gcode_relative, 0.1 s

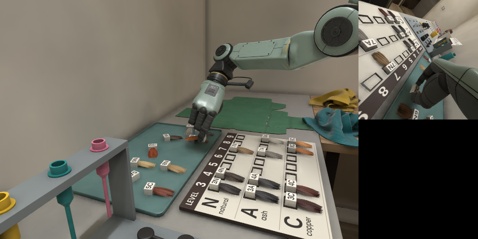R 362 446 852, 8 29 -96, -97 25 0, 10, tips 19 35 148, 21 76 150, 8 52 81, -14 49 72. Base. Camera -369 423 1149, 94 12 -32, 12 -99 -3

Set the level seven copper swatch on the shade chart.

G91 G1 X-0.4 Y-2.7 Z5.3 A-0.1 B0.0 C-4.5 S0.0
